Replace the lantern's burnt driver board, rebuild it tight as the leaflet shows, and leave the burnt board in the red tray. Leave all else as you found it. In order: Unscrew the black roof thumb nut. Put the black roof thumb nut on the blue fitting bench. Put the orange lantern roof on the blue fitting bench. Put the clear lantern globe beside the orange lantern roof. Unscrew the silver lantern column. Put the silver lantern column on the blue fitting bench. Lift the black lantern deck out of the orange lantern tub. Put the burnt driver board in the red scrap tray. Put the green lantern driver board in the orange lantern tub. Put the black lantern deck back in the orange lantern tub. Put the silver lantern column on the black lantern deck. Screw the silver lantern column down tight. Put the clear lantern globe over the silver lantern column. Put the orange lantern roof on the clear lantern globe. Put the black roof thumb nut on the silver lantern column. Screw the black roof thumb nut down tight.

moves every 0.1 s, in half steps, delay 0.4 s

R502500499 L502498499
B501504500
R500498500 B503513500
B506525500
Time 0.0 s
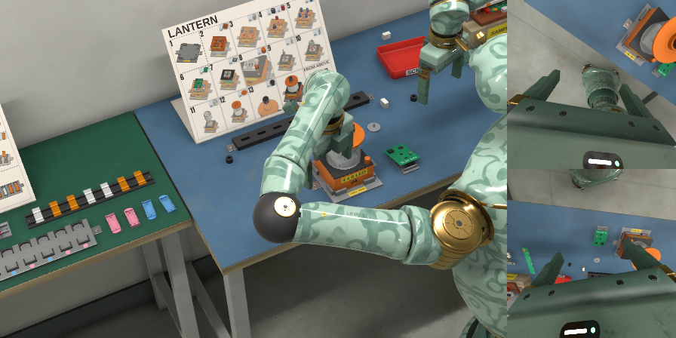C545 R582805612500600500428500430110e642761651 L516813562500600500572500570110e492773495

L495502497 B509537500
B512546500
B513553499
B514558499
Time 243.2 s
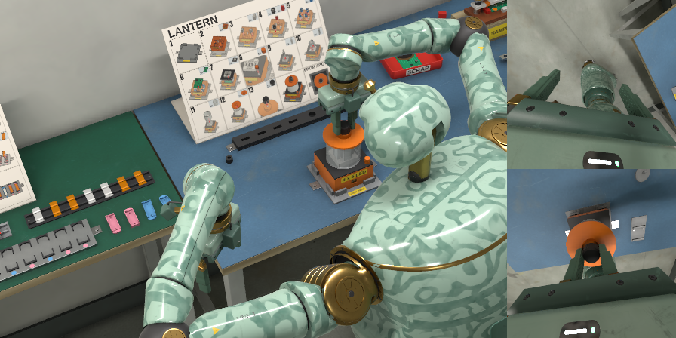C545 R529829608500600500594500535029e599783629 L462813501500600500546500589110e447776432

R500500500500612500500
R502500499500610500500
R503498500500592500500
R501498502498570501500
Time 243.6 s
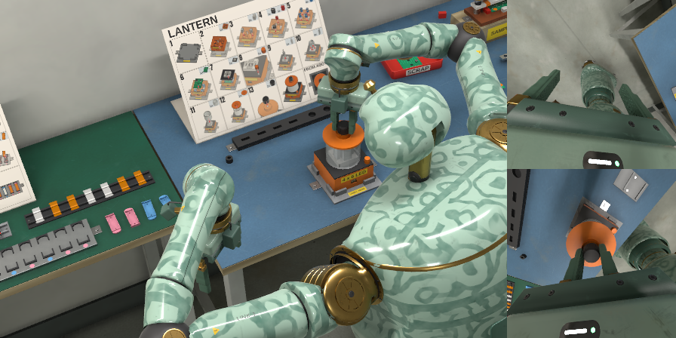C545 R529829608500600499582500443029e597789629 L462813501500600500546500589110e447776432

R500498500500540500500
R500500500500514500500
hold
hold
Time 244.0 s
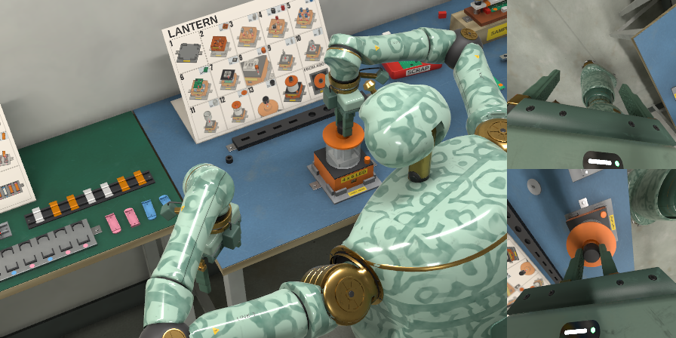C545 R529829608500600500521500402029e597793629 L462813501500600500546500589110e447776432

R502498499500494500511
R502498499500486500500
R502498499500466500500
R502500499500440500500
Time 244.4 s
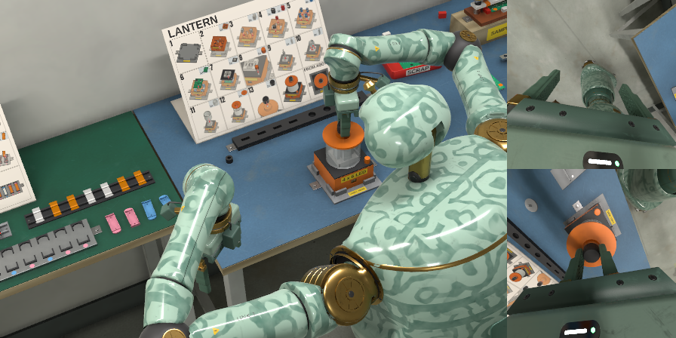C545 R529829608500600500509500400029e596793629 L462813501500600500546500589110e447776432

R500500500501414502500
R500498500501396502500
R502498499500390500500
R502500499500390500500
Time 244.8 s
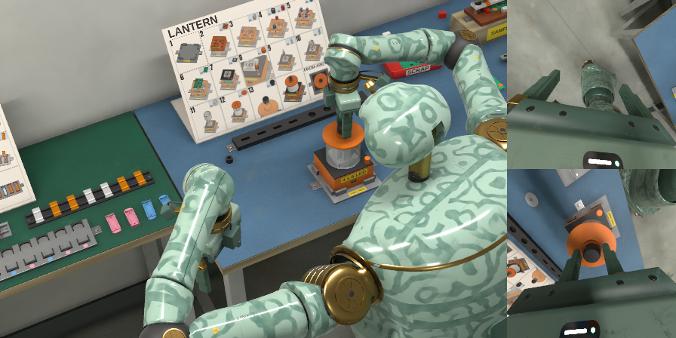C545 R529829608500600500522500403040e596792629 L462813501500600500546500589110e447776432

R500498500500390500500
R500498500500388500500
R502498499501388502500
R502500499501386502500
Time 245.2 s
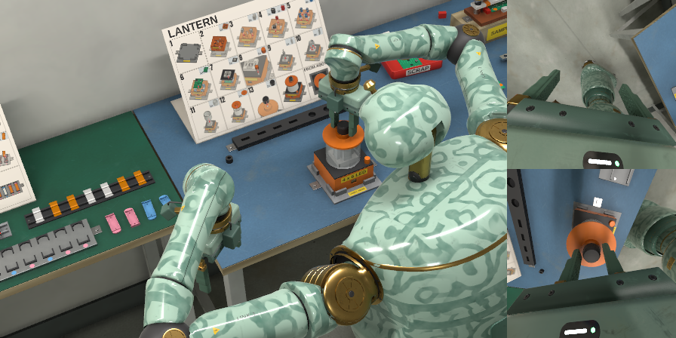C545 R529829608500600499588500452040e598787629 L462813501500600500546500589110e447776432

R502498499500388500500
R500498500500388500500
R500500500501388502500
R502500499501388502500
